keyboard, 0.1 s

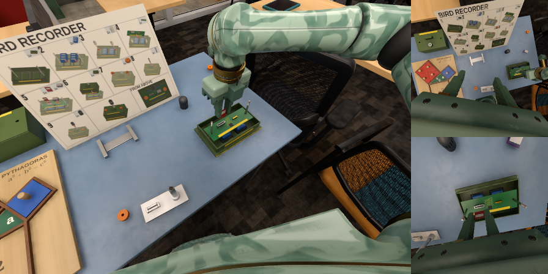R 50 358 320, 0 100 0, 82 0 57, 23. L -266 35 199, -6 94 34, 98 0 18, 64. Base. Camera 468, 0 84 54, 100 0 0

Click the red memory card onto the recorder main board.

R> a1 f7 i1 x12
